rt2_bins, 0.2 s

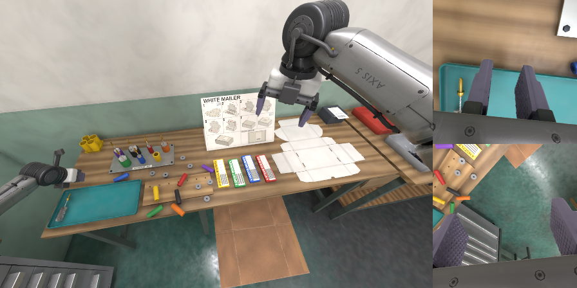R 582 19 491, 0 0 -100, 0 -100 0, 94. L 276 751 97, 32 27 -91, 53 -85 -7, 28. Camera 230 33 740, 59 27 -76, 42 -91 0

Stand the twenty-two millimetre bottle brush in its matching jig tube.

0 128 128 128 128 128 128 0 100 141 120 113 175 137 178
